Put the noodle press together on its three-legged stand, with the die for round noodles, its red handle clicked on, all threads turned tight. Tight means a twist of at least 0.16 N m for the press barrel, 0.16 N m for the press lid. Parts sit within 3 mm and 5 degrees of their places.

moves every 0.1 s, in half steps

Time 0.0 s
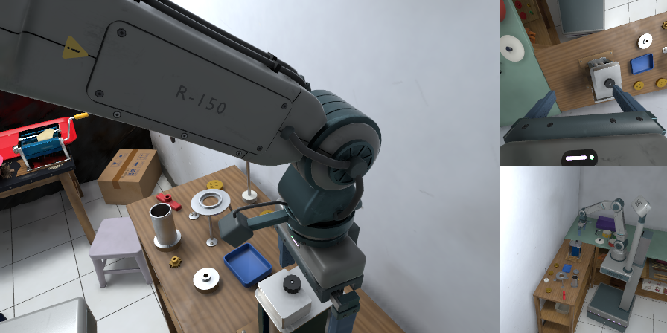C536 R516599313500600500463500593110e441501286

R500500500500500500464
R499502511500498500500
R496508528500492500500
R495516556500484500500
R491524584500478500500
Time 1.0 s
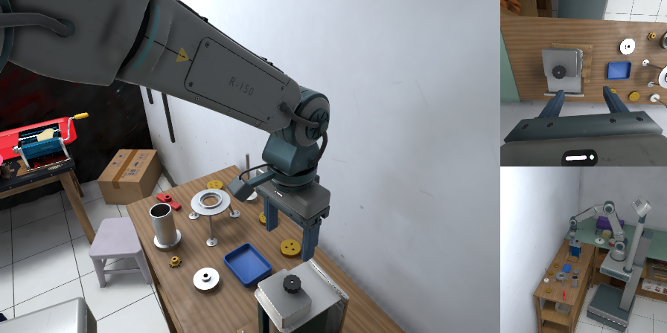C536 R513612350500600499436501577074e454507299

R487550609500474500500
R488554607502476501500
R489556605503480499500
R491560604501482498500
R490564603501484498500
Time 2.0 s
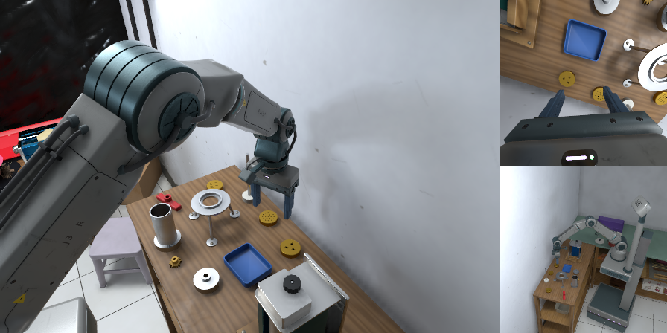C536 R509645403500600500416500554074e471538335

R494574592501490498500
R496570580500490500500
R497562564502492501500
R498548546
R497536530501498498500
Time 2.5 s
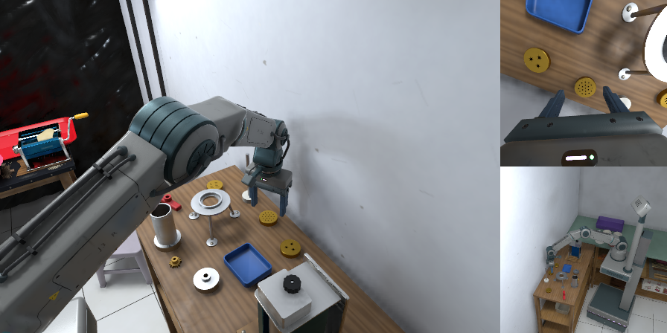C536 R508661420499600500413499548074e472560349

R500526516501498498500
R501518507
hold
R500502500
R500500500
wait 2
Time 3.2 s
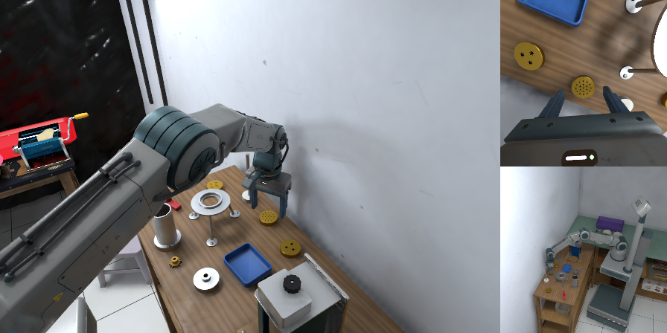C536 R508664421500600500412500548074e472565351

R500502500
R500512500
R500522500
R501526498
R501522498
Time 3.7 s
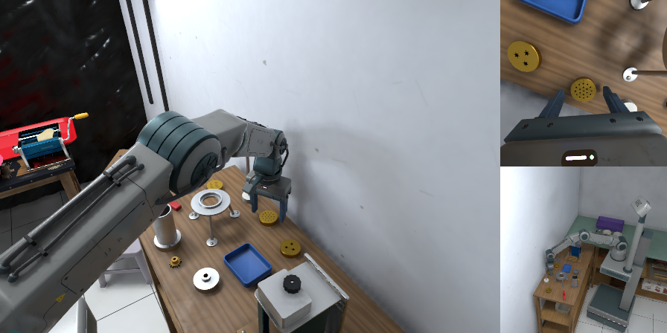C536 R508668421500600500412500548074e472567352

R500516500
R500510500
hold
hold
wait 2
R500500500500500500460
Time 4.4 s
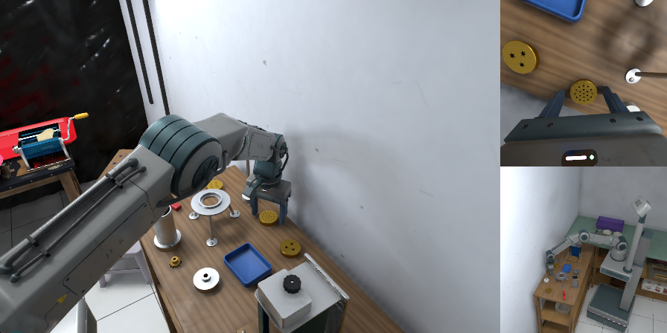C536 R508670421500600500412500548074e472569352

R500500500500500500460
R500500500500500500460
R500500500500500500490
R500500500500500500490
R500500500500500500490
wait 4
R498482499500496500500
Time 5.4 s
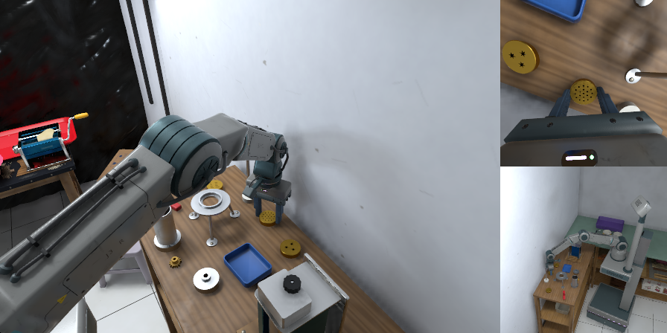C536 R508670421500600500412500548050e472569352

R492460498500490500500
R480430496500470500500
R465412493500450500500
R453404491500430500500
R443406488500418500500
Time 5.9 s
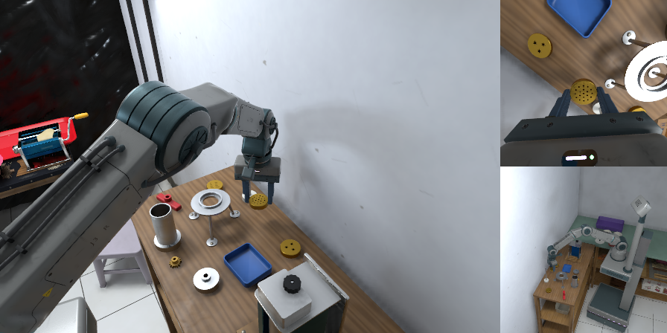C536 R500651420500600500400500509050e470554348

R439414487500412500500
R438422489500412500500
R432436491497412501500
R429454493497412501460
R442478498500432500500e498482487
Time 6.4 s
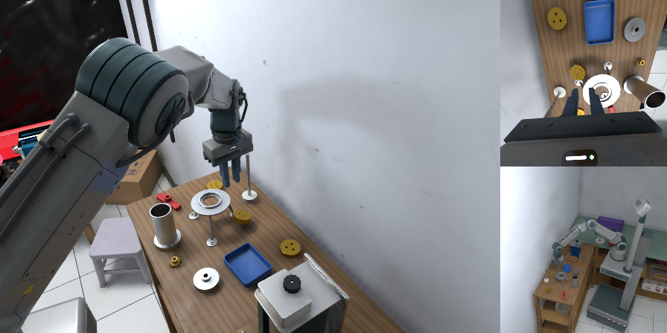C536 R483634419500600500423500436004e466539340

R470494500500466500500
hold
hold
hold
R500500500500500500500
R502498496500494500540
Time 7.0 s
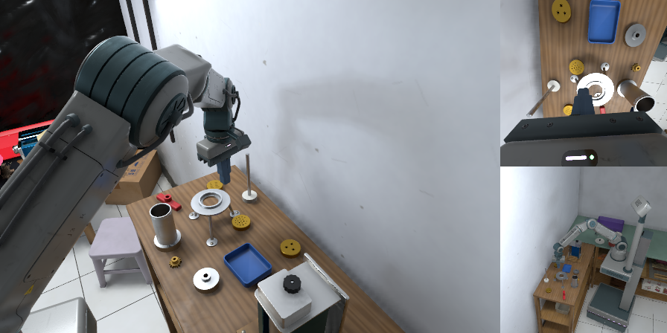C536 R481634419500600500429500430000e467539340

R506496492503482504540
R517498486503468506540
R526506482506452510540
R530520482508442511534
R533540488507440513500
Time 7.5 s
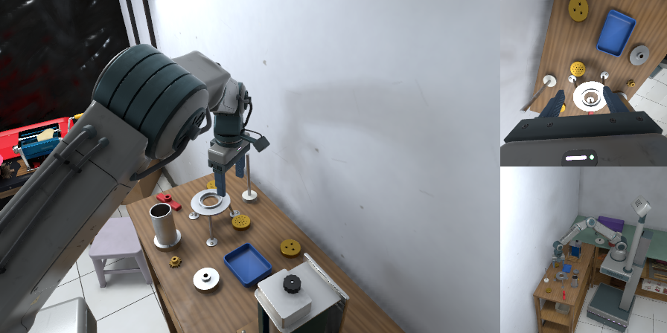C536 R484635416495600503450500414074e474541334

R530560498503442511500
R520584509501448510500
R506590514501458510500
R499584515501468507500
R495568513502478505500
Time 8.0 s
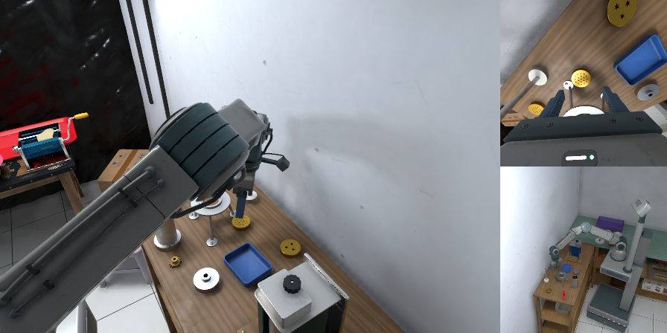C536 R490655417484599500495500400074e483559338

R495550509501486503500
R497532505501492503500
R498518504500496500500
R499510502
hold
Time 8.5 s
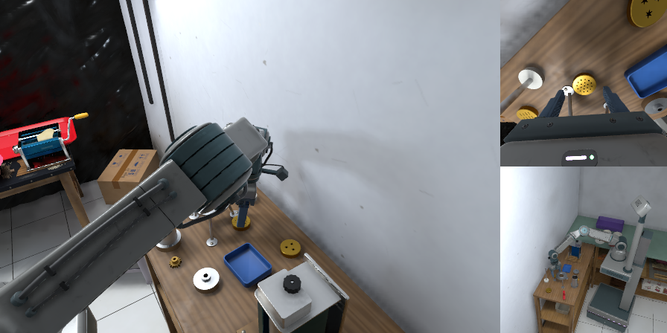C536 R489663419483598499502500400074e483566341

hold
hold
hold
R501500498
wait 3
R501512498
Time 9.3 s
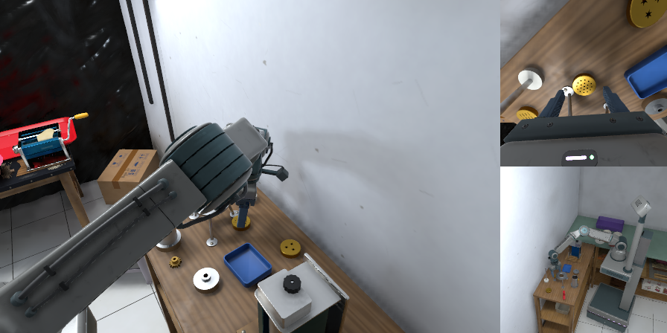C536 R489663418483599499502500400074e483566341

R500522496502498501500
R499528497
R501522498500500500500
R500516500
R500510500
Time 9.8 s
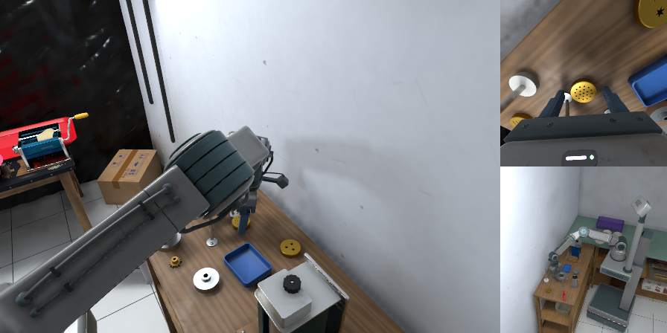C536 R489669418483598500503500400074e484569342

hold
hold
hold
R500500500500500500460
R500500500500500500460
R500500500500500500460
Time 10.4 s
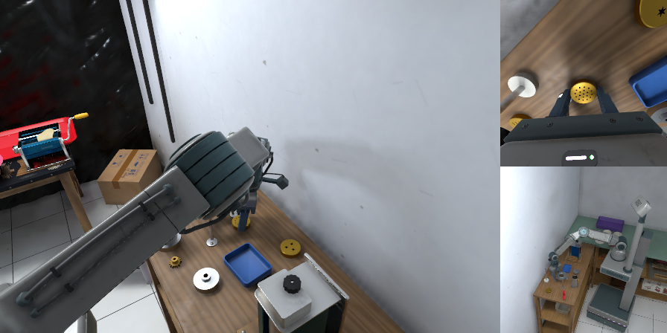C536 R489669418483598500503500400051e484570342

R500500500500500500490
R500500500500500500490
R500500500500500500490
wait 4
R500476500
R498450499
R498414499
R499392497
R500374500
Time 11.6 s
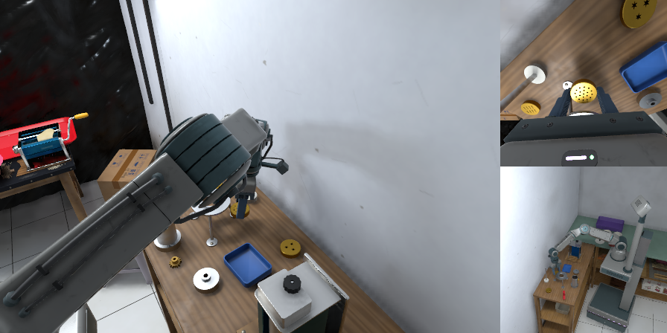C536 R489658418483599500503500400051e483561339

R498370499e490440476
R496368498
R496372498
R494386499
R492404498
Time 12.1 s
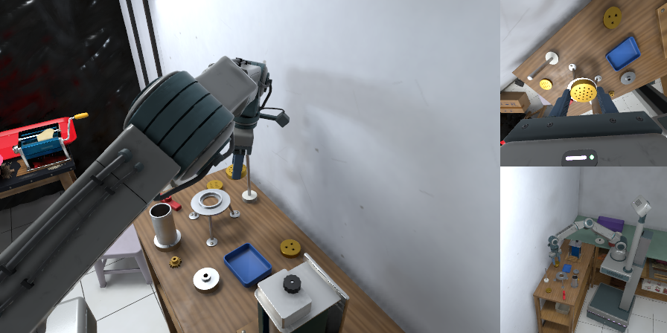C536 R488622418483599500503500400051e479546334

R483430498
R471454496
R452488497
R442520498
R437560503
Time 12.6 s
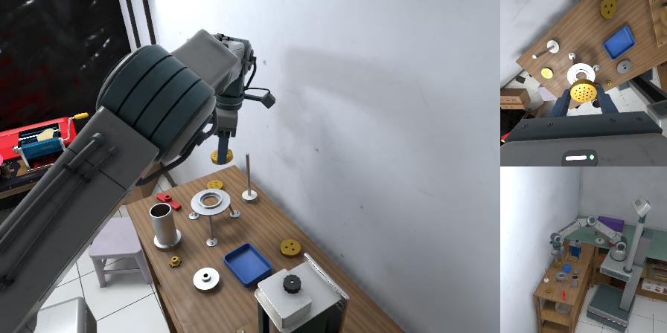C536 R479614417483598500503500400051e475539332

R444588506
R461598504
R478592502
R491572500
R496552500
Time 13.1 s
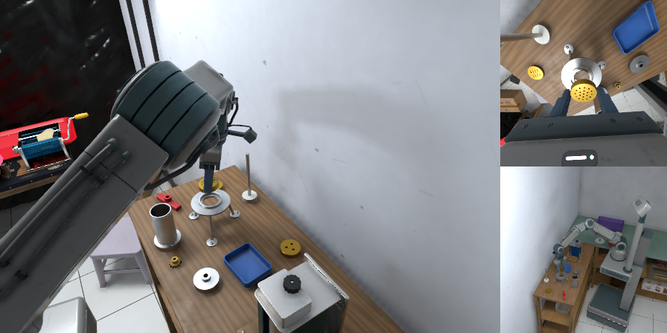C536 R470636419483598500503500400051e476546337

R497530501
R500516500
R501506498
R501502498
hold
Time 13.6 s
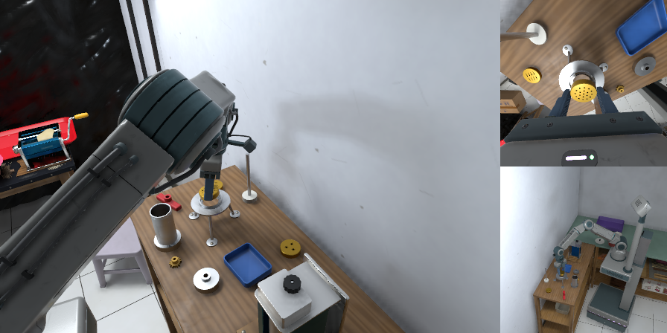C536 R470641419483598500503500400051e476548338

hold
hold
R499500502499500506500
R501502503501500512500
R501506503500500516500
R501506503500500516500
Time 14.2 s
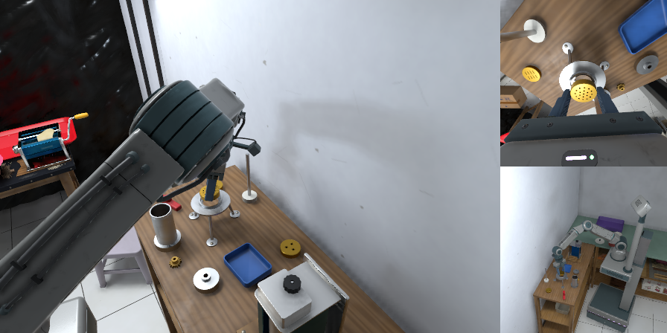C536 R470642419474597500503501400051e478551338

R499514502499500511500
R501518503499500506500
R499518502
R500514500
R500512500
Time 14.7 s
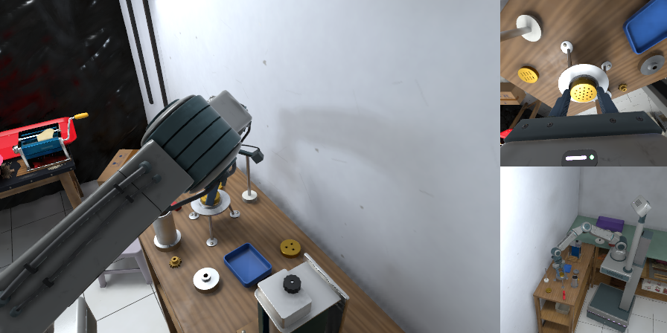C536 R470646420470596499503500400051e480556339

R503510499
R502506501
hold
hold
R502502501500500500518
hold
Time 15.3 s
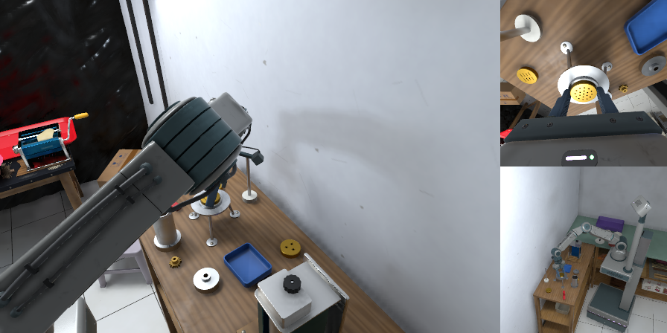C536 R470648420470595499503500400051e481557339

hold
hold
hold
hold
R497482496499498497500
R494460494501492494500
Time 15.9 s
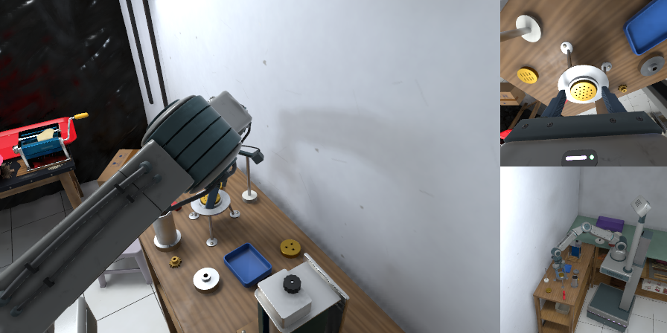C536 R470646419471596499504500400069e480556339

R478438486503476490500e487454482
R464428474507458488500
R443430462509436484500
R427442454511420483508
R416470450511414483500
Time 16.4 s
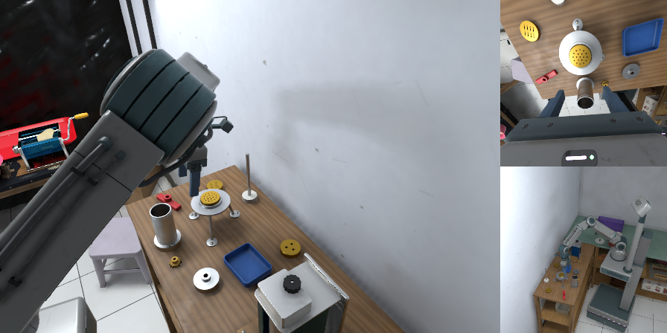C536 R456630412486599496552504415077e475541334

R419498452513416484500
R430524460512430486500
R444538470508446489500
R465540481505466491500
R482534491503482495500
